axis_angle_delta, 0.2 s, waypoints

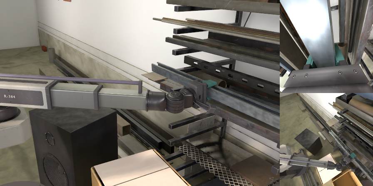R 785 -471 870, 99 -1 10, 10 0 -99, 41. Camera 4 -1178 1256, 49 79 -37, 85 -53 1

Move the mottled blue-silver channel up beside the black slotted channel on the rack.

position: -0.1 0.3 2.8; rotation: 0.03 0.36 0.93 1.0; gripper: 0.1
